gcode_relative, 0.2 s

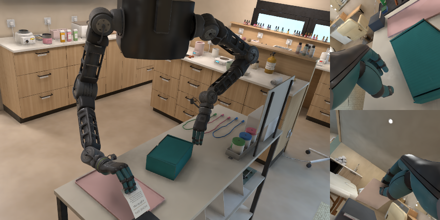R 534 -194 1038, 73 41 -55, 48 27 83, 0, tips 15 41 124, 21 52 125, 4 53 125, -12 52 121. L 216 208 1009, 0 6 -100, -81 59 4, 36, tips 15 -21 125, 21 -72 126, 4 -72 125, -12 -73 121. Base. Camera 1311 -389 1770, -84 31 -45, 30 95 11

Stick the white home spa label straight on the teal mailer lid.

T1 G91 G1 X-26.6 Y20.5 Z1.7 A-0.2 B0.3 C1.4 S0.0
T2 G91 G1 X0.0 Y0.0 Z0.0 A0.0 B0.0 C0.0 S36.1
